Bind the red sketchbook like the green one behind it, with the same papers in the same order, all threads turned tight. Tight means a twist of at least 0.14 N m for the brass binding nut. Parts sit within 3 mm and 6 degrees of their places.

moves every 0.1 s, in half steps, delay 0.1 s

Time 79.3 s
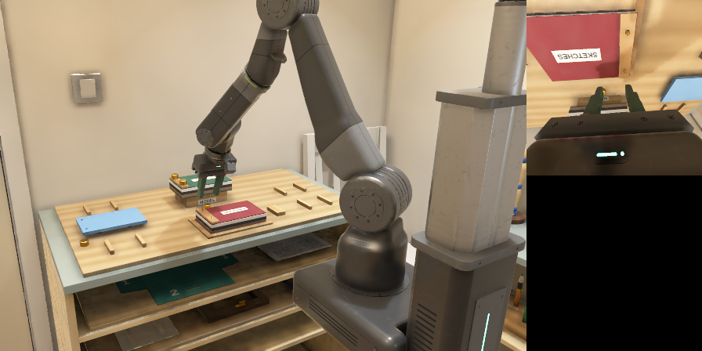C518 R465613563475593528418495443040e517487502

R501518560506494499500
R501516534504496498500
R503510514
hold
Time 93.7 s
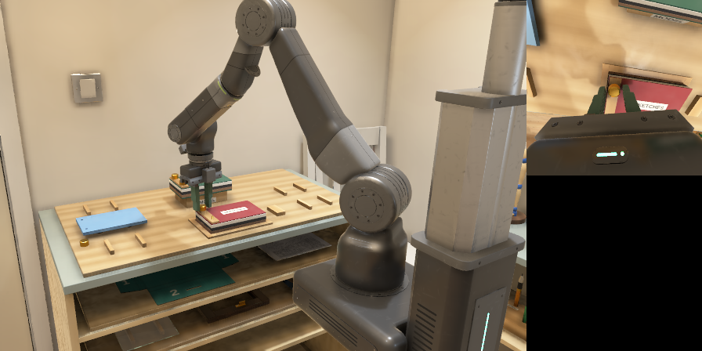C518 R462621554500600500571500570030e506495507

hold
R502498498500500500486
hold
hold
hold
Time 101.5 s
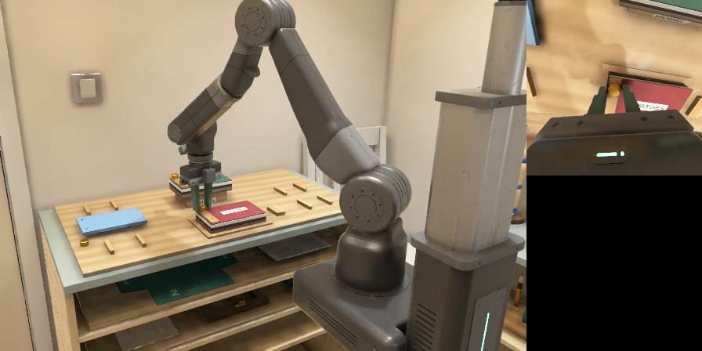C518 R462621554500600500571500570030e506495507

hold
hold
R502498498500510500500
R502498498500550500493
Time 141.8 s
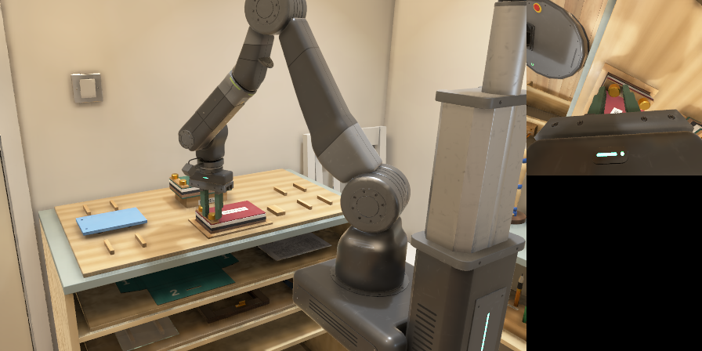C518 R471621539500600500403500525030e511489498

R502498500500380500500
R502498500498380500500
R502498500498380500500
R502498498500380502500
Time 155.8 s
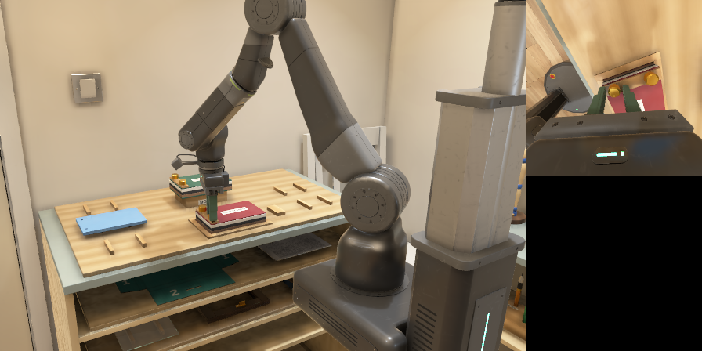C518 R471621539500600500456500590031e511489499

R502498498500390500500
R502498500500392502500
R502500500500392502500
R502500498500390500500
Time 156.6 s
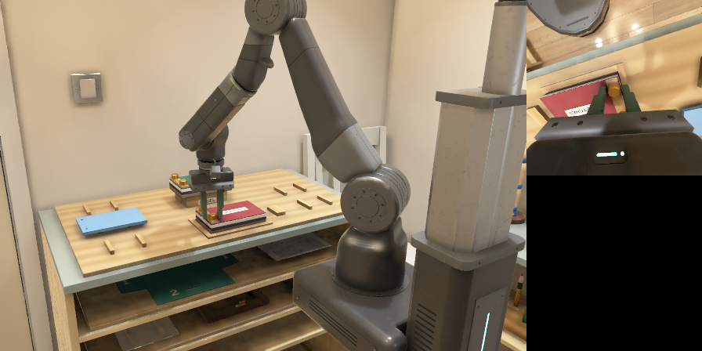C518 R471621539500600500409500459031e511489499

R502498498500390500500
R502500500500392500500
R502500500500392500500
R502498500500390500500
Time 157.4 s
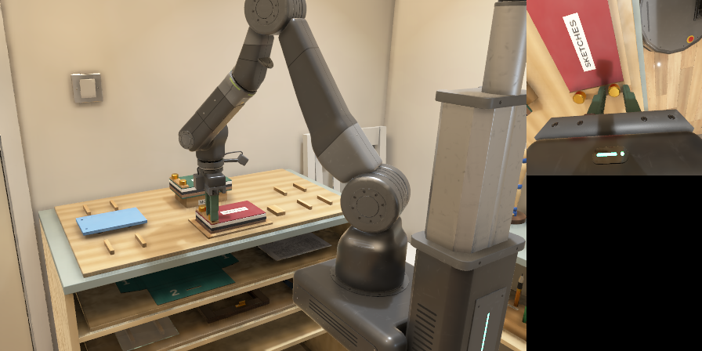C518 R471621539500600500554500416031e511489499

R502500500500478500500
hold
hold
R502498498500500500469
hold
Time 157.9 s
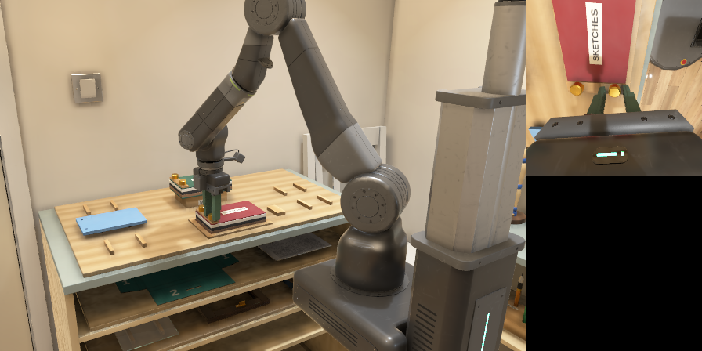C518 R471621539500600500562500421031e510489499

hold
hold
R502498500500508502500
R502498500500546502500
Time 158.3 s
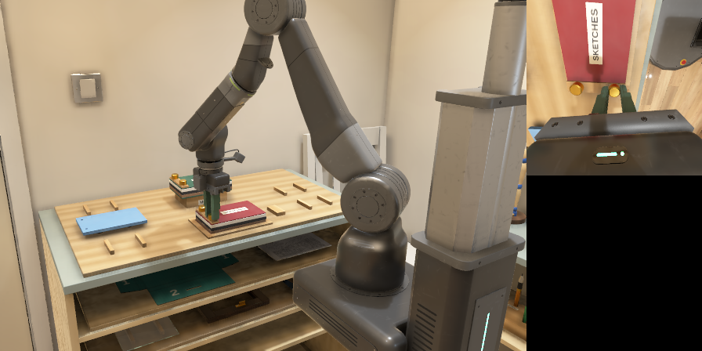C518 R471621539500600500560500420021e511489499

R502498500502586500500
R502498500502604500500
R502498500500608500500
R502498498500610500500
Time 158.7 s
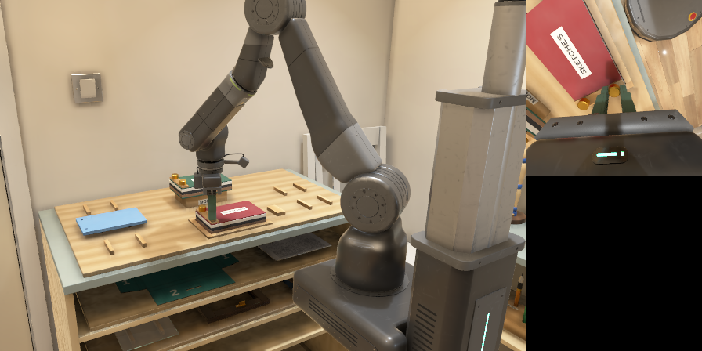C518 R471621539500600500504500400020e511489499

R502498498500610500500
R502498498500610500500
R502498500500608500500
R502498500500608500500
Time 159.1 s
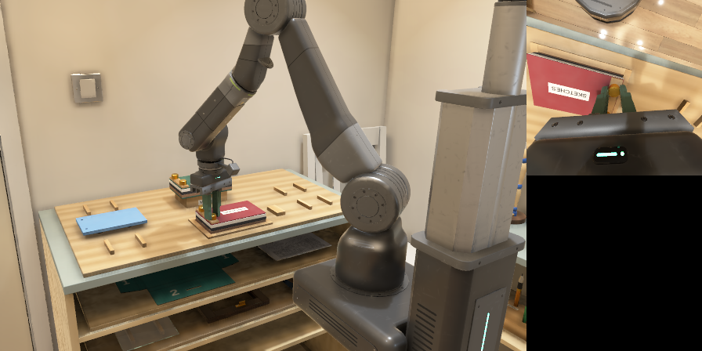C518 R471621539500600500423500437020e511489499

R502498498500610500500
R502498498500610500500
R502498498500610500500
R502498498500610500500
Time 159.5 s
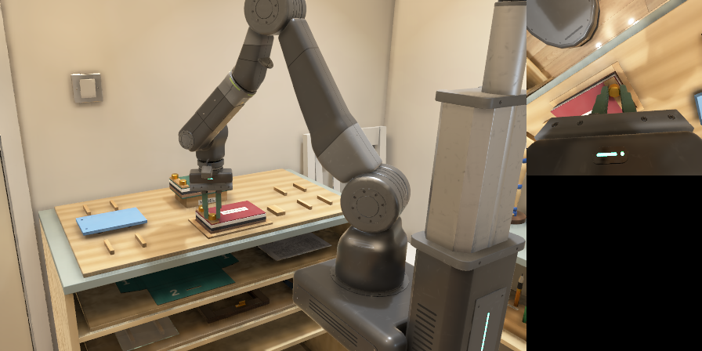C518 R471621539500600500401500512021e511489499

R502498500502610500500
R502500500502610500500
R502500498500612500500
R502498498500612500500
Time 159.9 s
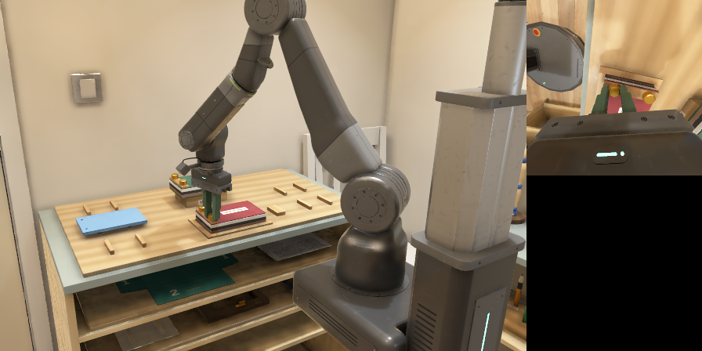C518 R471621539500600500441500581022e511489499

R502498500500610500500
R502498498500610500500
R502500498500602500500
R502500498500566500500
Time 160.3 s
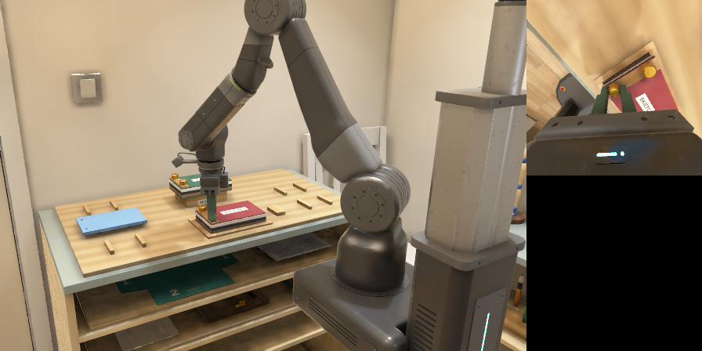C518 R471621539500600500508500600021e511489499

hold
hold
hold
R502498498500502500517
hold
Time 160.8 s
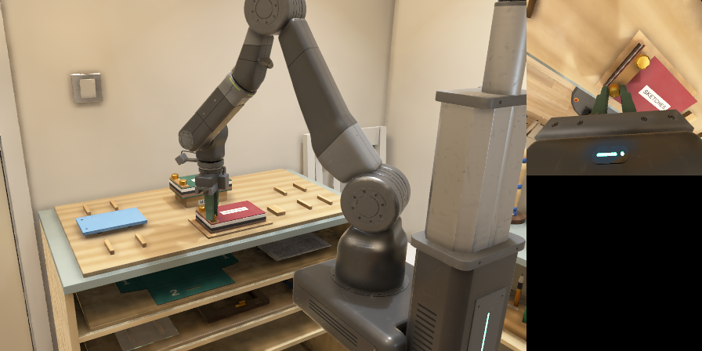C518 R471621539500600500527500596021e511489499

hold
hold
hold
hold
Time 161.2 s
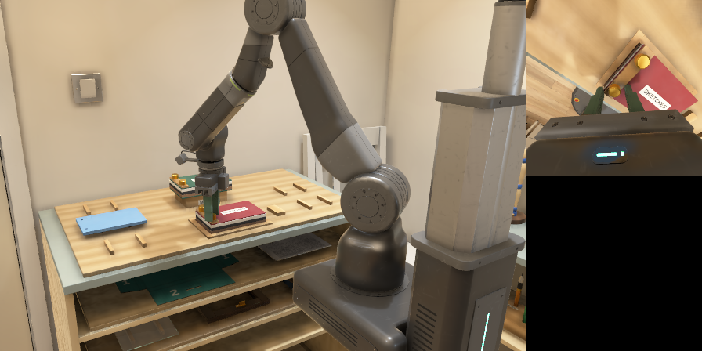C518 R471621539500600500527500596038e511489499

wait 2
R502492500500500500528
R502482500
R502468500
R502456498500498502500
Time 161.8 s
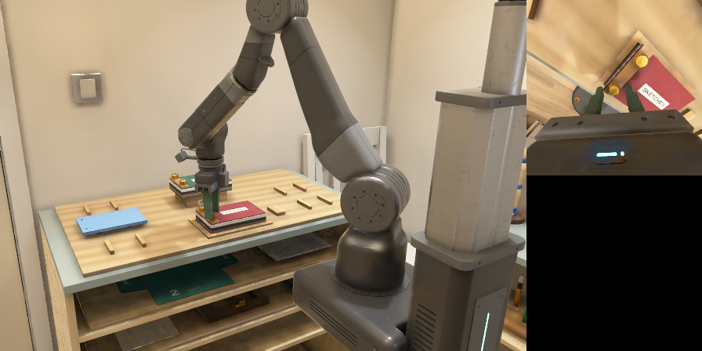C518 R471618539500600500528500596061e513488497

R506450497502492504500
R509446495507484507500
R515448489513466511500
R522450484518448518500
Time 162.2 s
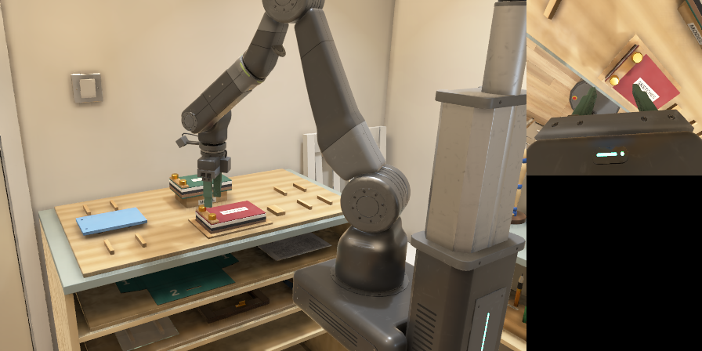C518 R472607538495600504514496599066e523482491

R526456482524440518500
R526460482529442517500
R520468484527450514500
R517474488521458510500
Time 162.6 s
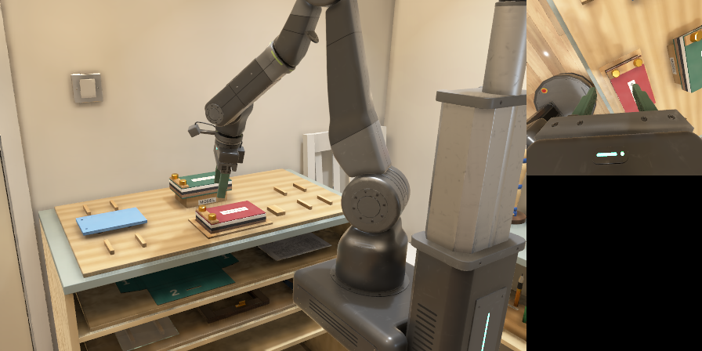C518 R477599535479596516478479595066e535476484

R513482491516470505500
R509488495512482505500
hold
hold
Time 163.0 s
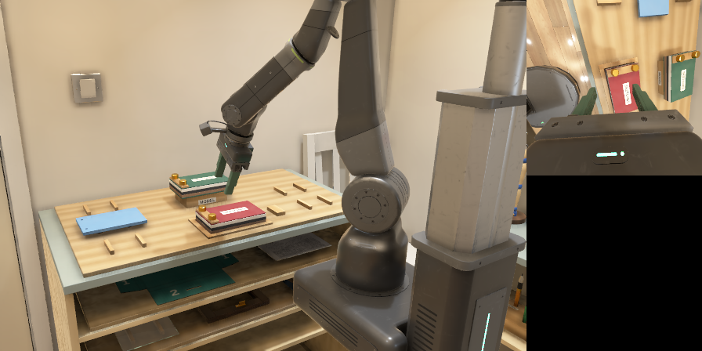C518 R479595533471593522461467586066e544474479

R500500500500500500500
hold
hold
hold
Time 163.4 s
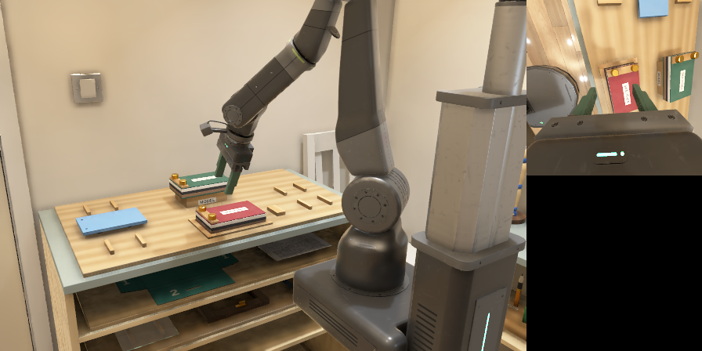C518 R479595533471593522461467586066e544474479

hold
hold
hold
hold
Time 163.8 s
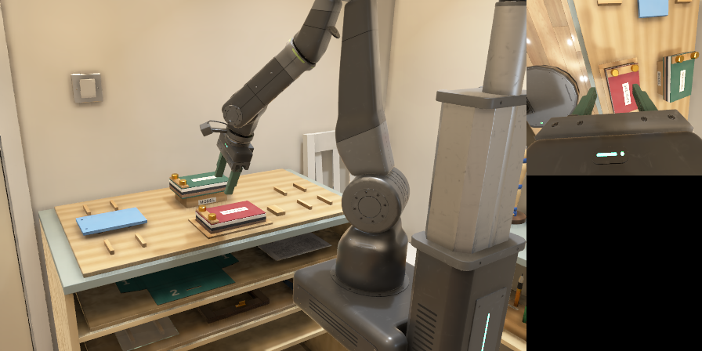C518 R479595533471593522461467586066e544474479

done
